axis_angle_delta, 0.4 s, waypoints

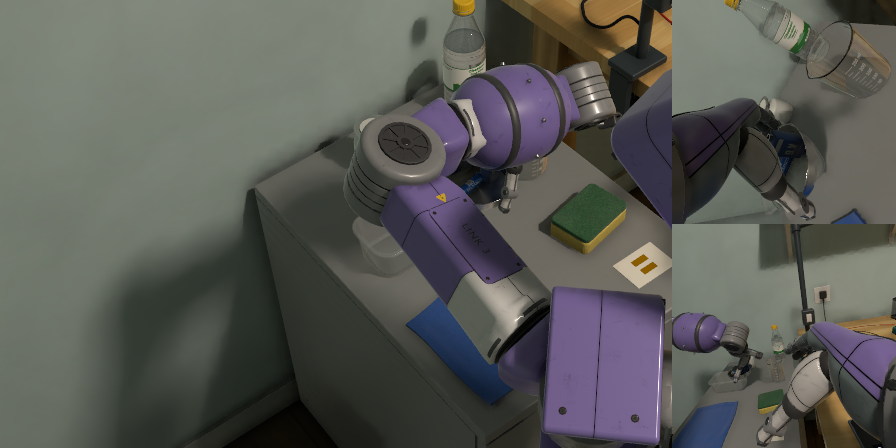R 508 -33 273, -17 74 -65, 86 43 27, 96, tips 15 -12 123, 21 106 124, 4 106 125, -13 107 122. L 581 346 102, -32 35 -88, -75 -66 1, 88, tips 20 12 122, 21 -90 125, 3 -91 126, -13 -119 114. Camera -449 241 1174, 64 19 -74, 18 -98 -10

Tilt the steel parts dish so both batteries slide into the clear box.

right position: 0.0 0.0 0.0
left position: 1.4 4.0 -0.9; rotation: 0.10 0.04 0.99 3.9; gripper: 7.4; thumb: -0.3 -0.8 0.1; index: -0.1 1.3 0.0; middle: 0.0 0.9 -0.1; ring: 0.0 0.0 0.0
